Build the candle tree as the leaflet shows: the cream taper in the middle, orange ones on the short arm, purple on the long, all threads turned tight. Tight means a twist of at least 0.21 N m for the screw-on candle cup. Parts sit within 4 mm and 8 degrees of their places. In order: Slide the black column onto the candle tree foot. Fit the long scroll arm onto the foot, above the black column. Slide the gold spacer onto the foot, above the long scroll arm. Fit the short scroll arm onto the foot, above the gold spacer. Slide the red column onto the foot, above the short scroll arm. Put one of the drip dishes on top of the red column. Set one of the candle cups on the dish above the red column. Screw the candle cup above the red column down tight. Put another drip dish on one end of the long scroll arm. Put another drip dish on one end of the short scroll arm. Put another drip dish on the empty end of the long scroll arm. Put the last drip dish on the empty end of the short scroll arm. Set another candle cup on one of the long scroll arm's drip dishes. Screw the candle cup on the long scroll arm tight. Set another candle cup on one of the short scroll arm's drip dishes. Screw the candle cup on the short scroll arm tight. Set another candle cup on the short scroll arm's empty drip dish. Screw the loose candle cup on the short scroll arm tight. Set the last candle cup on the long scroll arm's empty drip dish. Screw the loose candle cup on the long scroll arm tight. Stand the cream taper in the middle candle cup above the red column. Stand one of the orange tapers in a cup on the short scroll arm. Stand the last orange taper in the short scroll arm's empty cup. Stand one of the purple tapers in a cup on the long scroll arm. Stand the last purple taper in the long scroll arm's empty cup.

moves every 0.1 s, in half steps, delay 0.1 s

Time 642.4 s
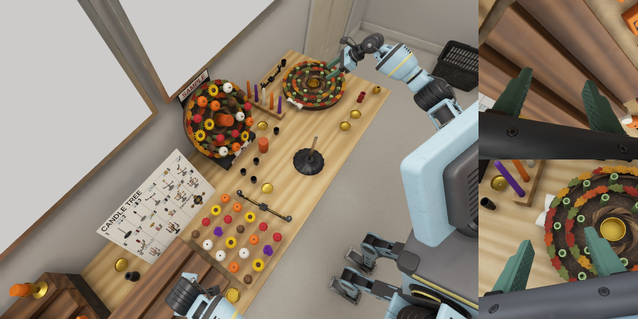C562 R582723472437576513520500598060e665698407 L434731244479598502489500401060e513682206

hold
B503502500
B511507499
R497502499 B522514498
B532520497
B540525496
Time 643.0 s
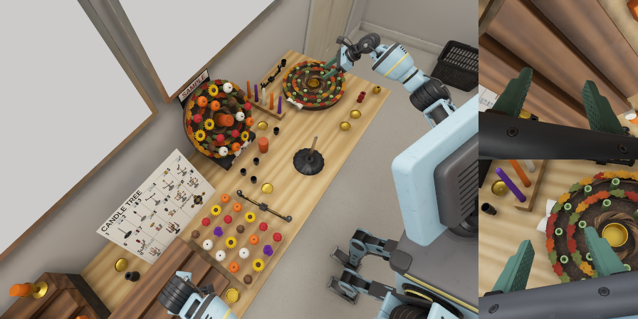C562 R576723473436576513520500598060e660698408 L427731245479598503488500401060e507682207

B547529496
B551531496
B553533495
B554533495
B553532495
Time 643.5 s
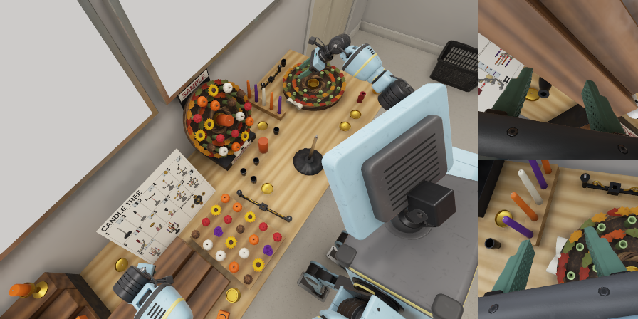C562 R547724477437576514522500598060e632698410 L394731252479598503487500401060e476682211

B549531496
B543527496
B536522497
R504498500500500500500 B528517498
B518511498
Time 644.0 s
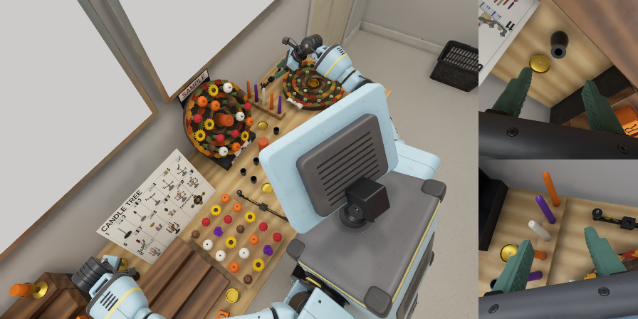C562 R521724481437576515523500597060e604698413 L365732258480598503485500401060e445682217

B508505499
R508498499
hold
hold
hold
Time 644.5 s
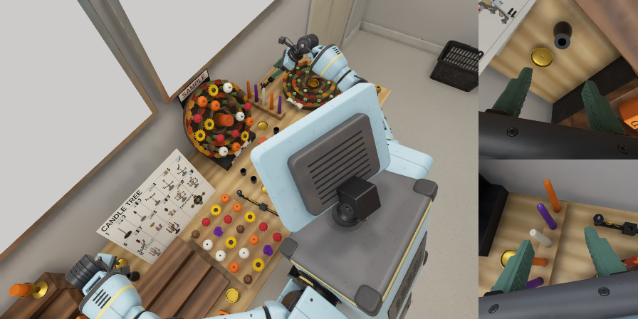C562 R519723482437576515523500597060e599698413 L362731258479598503485500401060e440682218

hold
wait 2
R500500500
hold
hold
L500512500
